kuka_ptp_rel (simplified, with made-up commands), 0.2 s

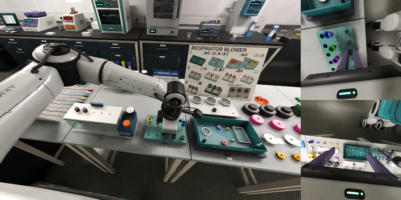R joints 165 69 -128 107 -57 115 -144, 320 -380 367, 0 0 -100, 0 100 0, 128. L joints 94 8 -106 98 -88 74 0, 387 -20 48, 0 0 -100, -100 -2 0, 17. Torso joints 396. Base. Head 9 46. Camera 150 13 516, 69 11 -71, 16 -99 0

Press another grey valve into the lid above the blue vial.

L: PTP_REL {A1 0.41, A2 0.11, A3 0.36, A4 0.20, A5 0.41, A6 0.36, A7 0.00}
L: GRIP(9.8)
